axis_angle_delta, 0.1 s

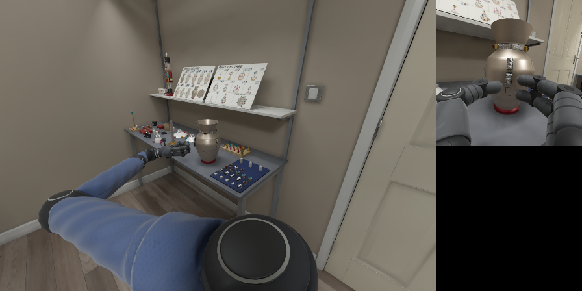R 557 -967 876, -80 -59 13, -59 81 0, 24, tips 0 -24 159, 15 23 161, -15 22 160. Base. Head -72 22. Camera 85 -94 1284, 28 -88 -39, -95 -31 0

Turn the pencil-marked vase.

position: -0.1 0.7 2.4; rotation: 0.92 -0.09 0.38 6.6; gripper: 4.2; thumb: 0.0 -1.2 0.0; index: 0.0 1.1 0.0; middle: 0.0 1.2 0.0
base: 0.0 0.0 0.0
head: 0.1 0.0
